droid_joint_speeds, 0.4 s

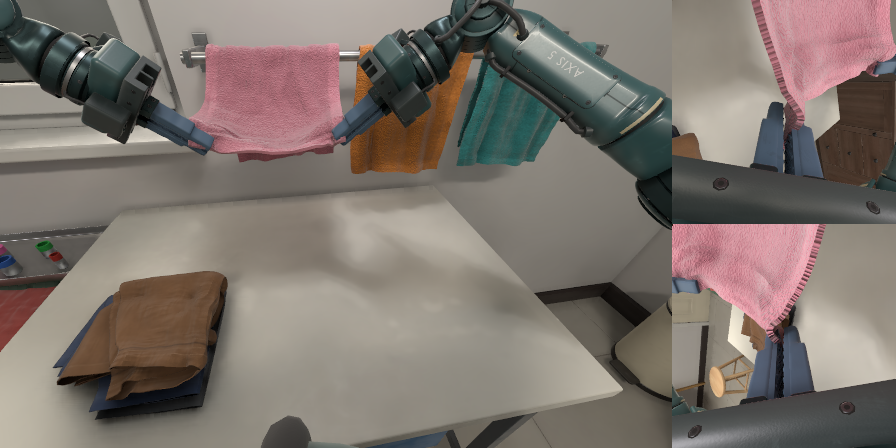R joints 97 42 -67 88 -60 75 28, 505 -85 1058, 12 74 -66, 44 -64 -63, 3. L joints 108 48 -84 88 131 -70 21, 507 117 1055, 12 -74 -67, -42 -65 64, 4. Torso joints 246. Base. Camera 116 -13 1188, 79 -12 -60, -15 -99 0

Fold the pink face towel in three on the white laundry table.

[0.30, -0.23, 0.06, -0.47, 0.39, 0.53, 0.36, 1.00, 0.25, -0.23, 0.04, -0.47, 0.40, -0.57, 0.36, 0.95, 0.000, 0.000, 0.000, 0.000]
